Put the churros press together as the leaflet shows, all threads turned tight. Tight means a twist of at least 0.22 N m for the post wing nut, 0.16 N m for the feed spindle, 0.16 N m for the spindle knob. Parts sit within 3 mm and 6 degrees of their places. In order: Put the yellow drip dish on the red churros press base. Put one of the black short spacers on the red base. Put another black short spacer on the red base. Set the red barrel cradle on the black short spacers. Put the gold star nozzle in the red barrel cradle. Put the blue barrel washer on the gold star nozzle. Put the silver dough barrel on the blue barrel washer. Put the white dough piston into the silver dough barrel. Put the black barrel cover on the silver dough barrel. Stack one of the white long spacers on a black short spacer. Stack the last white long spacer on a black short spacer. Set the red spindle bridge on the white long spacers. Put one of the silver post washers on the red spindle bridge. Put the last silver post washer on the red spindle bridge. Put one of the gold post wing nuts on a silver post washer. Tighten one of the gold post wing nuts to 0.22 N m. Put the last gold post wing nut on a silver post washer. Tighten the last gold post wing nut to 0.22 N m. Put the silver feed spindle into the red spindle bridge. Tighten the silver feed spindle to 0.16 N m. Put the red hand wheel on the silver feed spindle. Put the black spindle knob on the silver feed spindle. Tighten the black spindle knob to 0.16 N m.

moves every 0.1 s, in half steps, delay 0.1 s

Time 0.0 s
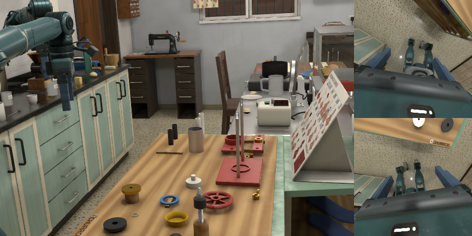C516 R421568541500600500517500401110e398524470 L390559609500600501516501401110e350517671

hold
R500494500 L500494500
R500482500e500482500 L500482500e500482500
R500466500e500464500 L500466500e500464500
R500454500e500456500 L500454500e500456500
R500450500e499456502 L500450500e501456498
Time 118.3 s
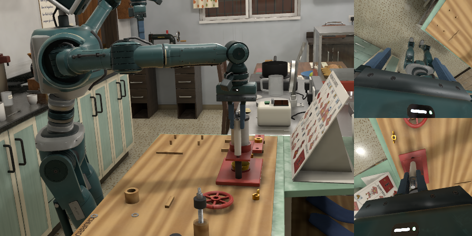C516 R539596553500600500403500523018e463540549 L461541706500600501513501401110e423499769

hold
hold
R500502500500500500517
hold
hold
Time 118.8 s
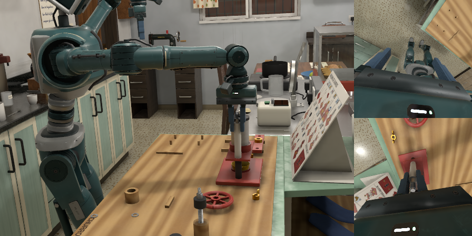C516 R539597553500600500403500523027e463540549 L461541706500600501513501401110e423499769

hold
hold
hold
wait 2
R500474500
R500448500
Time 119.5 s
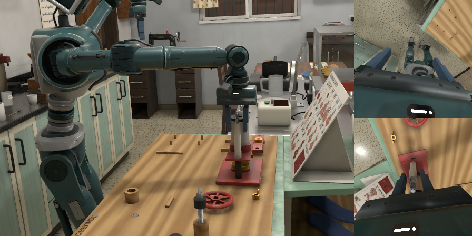C516 R539595553500600500403500523035e463539549 L461541706500600501513501401110e423499769

R500432500498492499500
R498430504496484500515
R494440524493470501500
R487458549488458501500
R479492572489456500500e486482492
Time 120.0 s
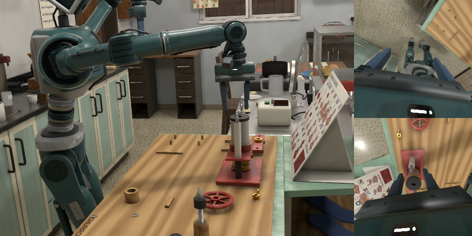C516 R537579558501600494400501501050e463533549 L461541706500600501513501401110e423499769

R474522587490460498500e491494491
R474538593490462498500
R476542597490460498500
R485542596491460500500
R495542594491458500500
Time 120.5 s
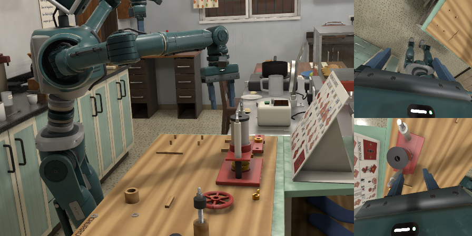C516 R530587583507599486407501463050e463533550 L461541706500600501513501401110e423499769

R513544593491456496500
R529544592492456494500
R545544586492458494500
R559542579493458492500
R571540571493460490500e542514572
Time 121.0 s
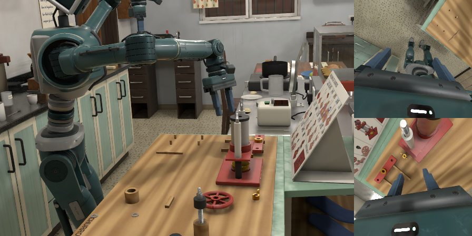C516 R539599607519597482429501429050e475537565 L461541706500600501513501401110e423499769

R578540566493460490500
R579542564493460490500
R577546558495460491500
R569558546495460491500
R556568532496462489500
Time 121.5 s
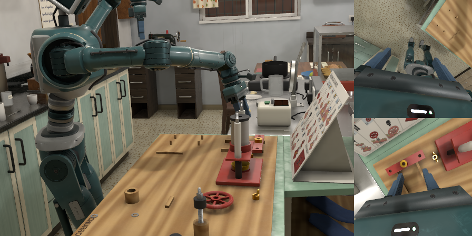C516 R559612624532594487461500408050e483545586 L461541706500600501513501401110e423499769

R536560514498470490500
R519544502499480493500
R509524500500490496500
hold
hold
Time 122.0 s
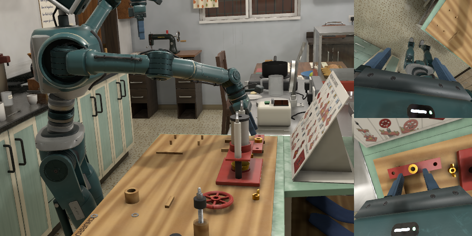C516 R564622627538592491476501403050e484552589 L461541706500600501513501401110e423499769

R501500498
hold
hold
hold
R503514497499500502500
R509526495
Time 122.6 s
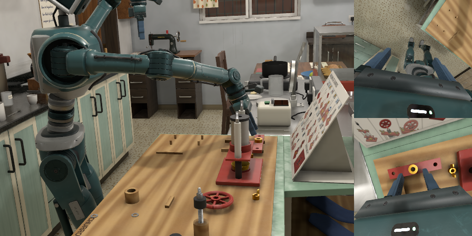C516 R564623626538592491476501403050e484553590 L461541706500600501513501401110e423499769

R512528497
R512524497
R508522497
R505516498498500499500
hold
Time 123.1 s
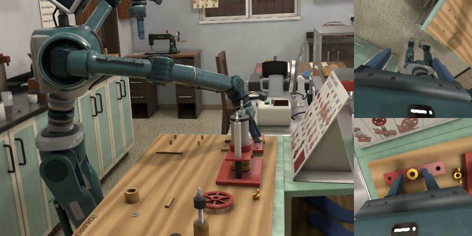C516 R567630625538592491476500403050e484557595 L461541706500600501513501401110e423499769

R503502499
hold
R500500500500500500466
hold
hold
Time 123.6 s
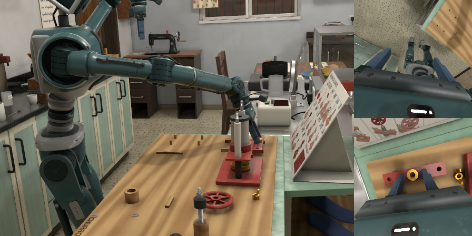C516 R567630625538592490476500403042e484558595 L461541706500600501513501401110e423499769

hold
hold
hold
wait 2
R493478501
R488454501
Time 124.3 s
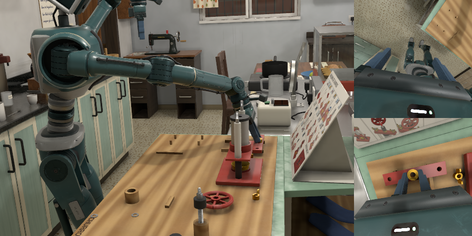C516 R566629625538592490476499403027e484556594 L461541706500600501513501401110e423499769

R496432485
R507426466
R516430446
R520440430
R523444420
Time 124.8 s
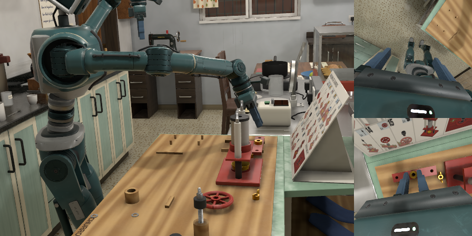C516 R569611614538592490476500403016e483547584 L461541706500600501513501401110e423499769

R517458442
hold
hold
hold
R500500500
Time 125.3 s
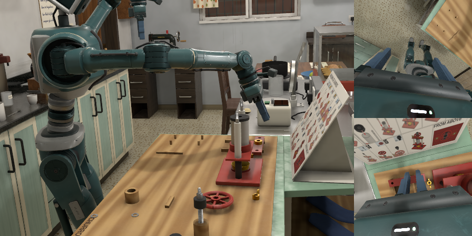C516 R571605607538592490476500403016e482545582 L461541706500600501513501401110e423499769

R499502502
R492510512
R481522527
R471532540
R465540548500500500534
R469550550
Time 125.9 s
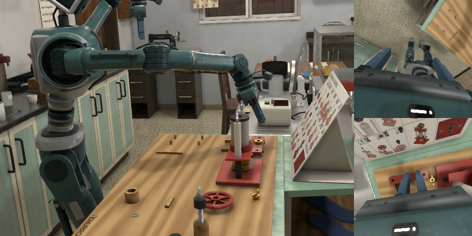C516 R566611614538592490476500403016e482546581 L461541706500600501513501401110e423499769

R479554543502502501500
R491548525
R503536508
R504520500
hold
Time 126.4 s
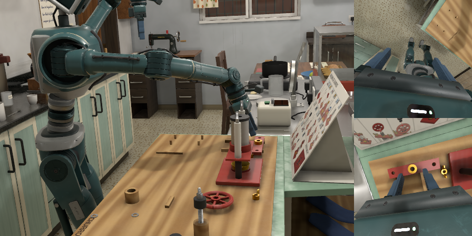C516 R563623621537592491475500403050e483552585 L461541706500600501513501401110e423499769

hold
hold
hold
R509518500
R516536498
R514538498
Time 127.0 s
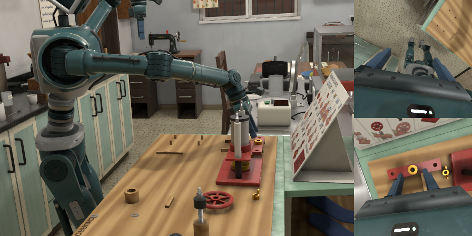C516 R564625621537592491475500403050e483555588 L461541706500600501513501401110e423499769

R511526496
R505512498
hold
hold
R501500498498500499466
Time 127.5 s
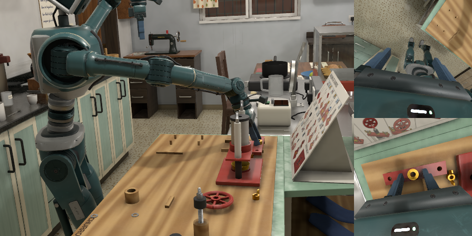C516 R566630621537592491476500403050e483557590 L461541706500600501513501401110e423499769

hold
hold
hold
hold
hold
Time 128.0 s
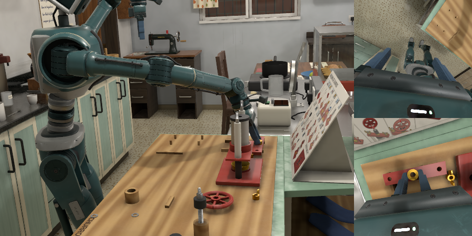C516 R566630620538592490476500403027e483557590 L461541706500600501513501401110e423499769

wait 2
R494476504
R488448503
R490420502
R495406502
R499396502
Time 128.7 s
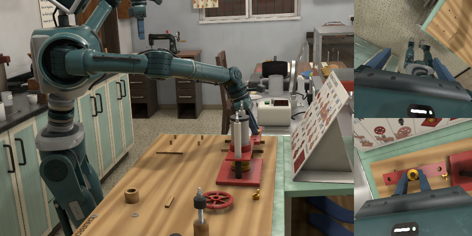C516 R564618621538592490476500403027e483551586 L461541706500600501513501401110e423499769

R500396500
R502392501
R501394498
R496396494
R492398483
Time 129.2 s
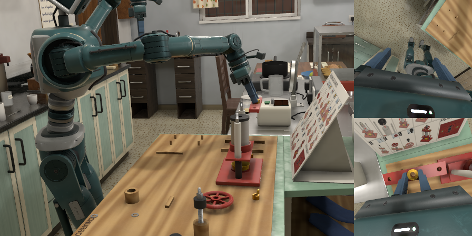C516 R564587620538592490476500403027e482535582 L461541706500600501513501401110e423499769

R483408464
R477422444
R468448424
R462470413502498501500
R458488407
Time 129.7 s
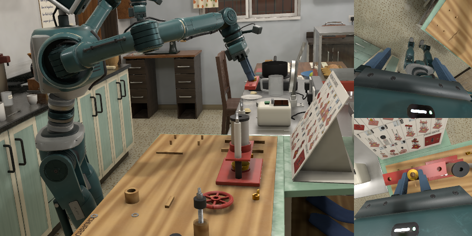C516 R557569604538592491476500403027e474527567 L461541706500600501513501401110e423499769

R459496405500500500500e449500423
R459500405e447502428
R458502407
R458506407
R461512415
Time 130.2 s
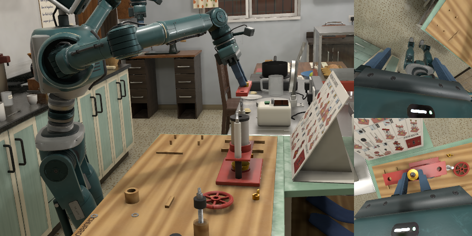C516 R546569578538592491477500403027e460529547 L461541706500600501513501401110e423499769

R475524443
R488534473497500501500
R497526492
hold
R500500500
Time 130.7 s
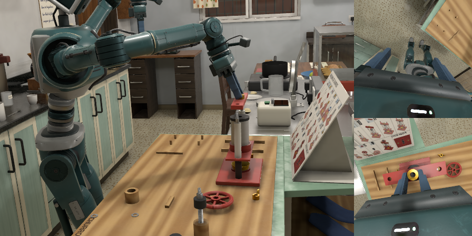C516 R543575569538592490477499403027e455533542 L461541706500600501513501401110e423499769

hold
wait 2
R497506501501500498500
R496514500
R496518498
R500514500
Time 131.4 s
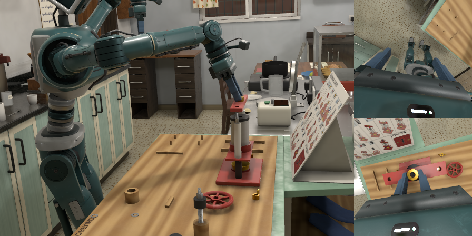C516 R543578569538592490476500403027e454534541 L461541706500600501513501401110e423499769

R500508500
hold
hold
hold
R500504500
R500512500
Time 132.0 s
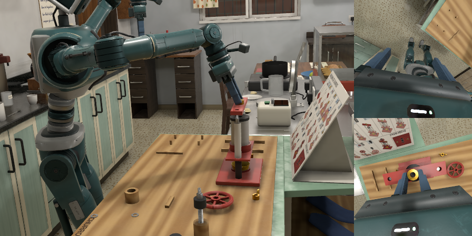C516 R543580569538592490477500403027e454534541 L461541706500600501513501401110e423499769

R500516500
R500516500
R500514500
R498514499
R498518499
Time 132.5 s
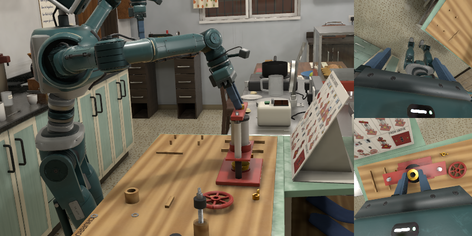C516 R543583569539592491476501403027e454536541 L461541706500600501513501401110e423499769

R500522500
R499518502
hold
hold
R499510502494498504500
R499502502
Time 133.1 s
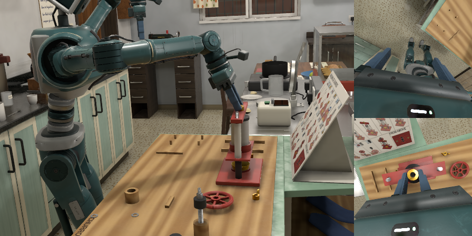C516 R543584569540591492476502403027e454536540 L461541706500600501513501401110e423499769

R499496502494498504500
R500488500
R500484500498500499500
R500490500
R500496500
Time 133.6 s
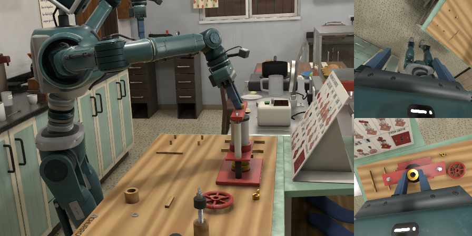C516 R543582569539592490477499403027e454536541 L461541706500600501513501401110e423499769

hold
hold
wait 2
R499502502497500501500
R499506502495500502500
R499508502
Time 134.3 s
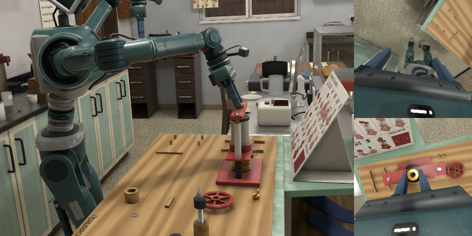C516 R543583569538592488477497403027e455535541 L461541706500600501513501401110e423499769

R500508500
R500504500
hold
hold
R499506502
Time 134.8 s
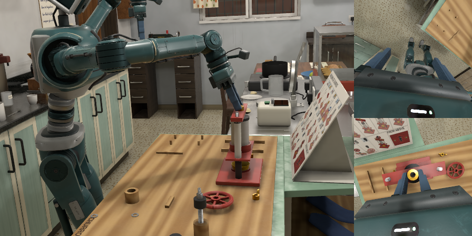C516 R543584569538592487477496403027e455536541 L461541706500600501513501401110e423499769

R500512500
R500510500
hold
hold
R500500500500500500517
hold
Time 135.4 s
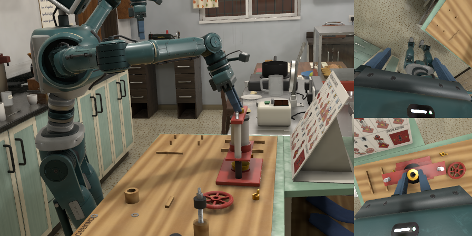C516 R543586569538592487477496403027e455536541 L461541706500600501513501401110e423499769

hold
hold
hold
hold
R500476500e499486502
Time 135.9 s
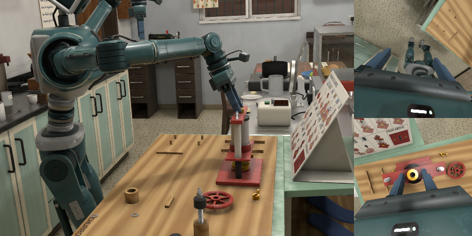C516 R543586569538592487477496403044e455536541 L461541706500600501513501401110e423499769

R496454498502500501496e496480500
R484450491505502502500
R468464479508504506500
R447498461509506509500
R431534449507508510500
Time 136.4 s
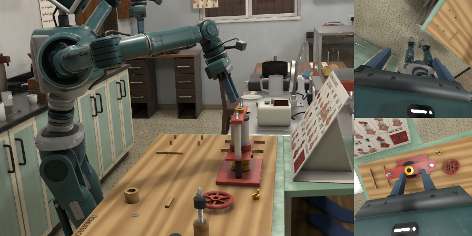C516 R536577564534594491474500403040e449534537 L461541706500600501513501401110e423499769

R424550444504508511500
R422552443504506511500
R424550444504506511500
R424550444504506511500
R424550444502506510500
